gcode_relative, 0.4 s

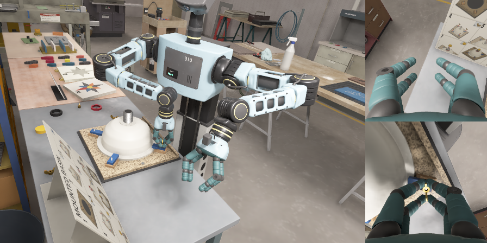R 284 64 62, 0 1 -100, -60 80 1, 0, tips 19 -7 130, 19 6 131, -19 7 130, -19 -6 131. L 555 384 230, 61 -1 -79, -1 -100 0, 38, tips 18 27 131, 19 -27 131, -19 -27 131, -19 27 130. Base. Camera 1037 600 712, -74 -45 -50, -57 81 13

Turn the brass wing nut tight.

T1 G91 G1 X-0.4 Y1.7 Z0.0 A0.4 B0.3 C-12.4 S0.5
T1 M100 (index) 0.0 -0.4 -1.5
T2 G91 G1 X0.0 Y0.0 Z0.0 A0.0 B0.0 C0.0 S37.5
